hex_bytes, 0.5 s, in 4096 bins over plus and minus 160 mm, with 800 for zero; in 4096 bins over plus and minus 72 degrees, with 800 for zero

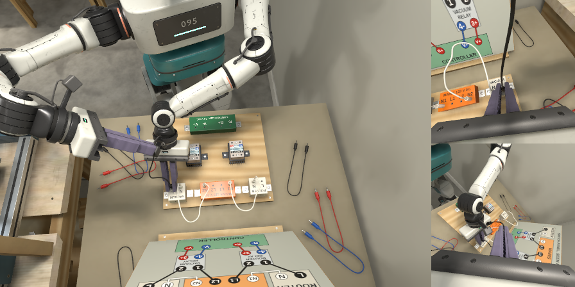R -168 583 247, 71 71 5, 50 -45 -74, 2. L -160 858 228, -1 83 -56, -100 1 4, 11. Base. Camera 930, -2 91 40, 100 2 0

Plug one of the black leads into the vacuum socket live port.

800800800800800800F8F8417FF7957FE8137FFCCB800800800
